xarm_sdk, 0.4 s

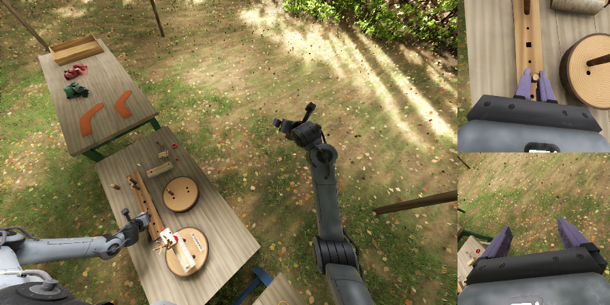R 732 -100 1239, 75 16 -64, 10 -99 -13, 94. L 212 511 849, 43 37 -82, 65 -76 0, 16. Base. Head 17 60. Camera 224 19 1766, 48 14 -87, 29 -96 0
right.set_servo_cartesian([732.0, -100.2, 1238.6, -168.8, -49.3, -2.5])
right.set_gripper_position(850)
left.set_servo_cartesian([212.3, 511.2, 848.6, -179.9, -34.7, 40.2])
left.set_gripper_position(149)
base.move(0.0, 0.0, 0.0)
head.move(16.6, 59.9)

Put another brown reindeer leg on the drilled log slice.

right.set_servo_cartesian([732.1, -100.4, 1238.8, -168.8, -49.3, -2.5])
left.set_servo_cartesian([248.7, 484.3, 890.6, -180.0, -34.3, 41.2])
left.set_gripper_position(4)
